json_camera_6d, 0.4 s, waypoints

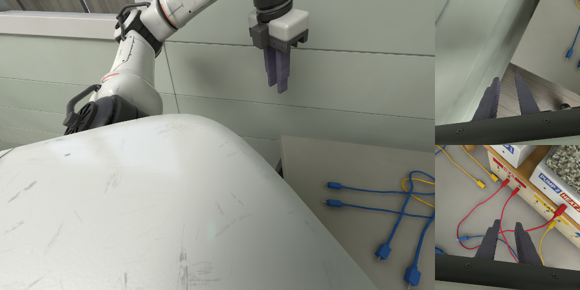R 468 349 -42, 34 51 79, 40 68 -61, 30. L 164 -166 425, 34 51 79, 40 68 -61, 30. Base. Head 66 48. Camera 419, 0 -67 -74
{"right": {"position": [0.468, 0.349, -0.042], "rotation": [0.847, -0.531, -0.030, 0.405, 0.680, -0.612], "gripper": 0.030}, "left": {"position": [0.164, -0.166, 0.425], "rotation": [0.850, -0.527, -0.028, 0.401, 0.680, -0.614], "gripper": 0.030}, "base": [0.000, 0.000, 0.000], "head": [1.151, 0.836]}

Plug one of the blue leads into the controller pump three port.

{"right": {"position": [0.468, 0.349, -0.042], "rotation": [0.847, -0.530, -0.029, 0.405, 0.679, -0.612], "gripper": 0.030}, "left": {"position": [0.164, -0.166, 0.424], "rotation": [0.849, -0.528, -0.030, 0.401, 0.680, -0.614], "gripper": 0.030}, "base": [0.005, -0.001, -0.249], "head": [1.151, 0.836]}
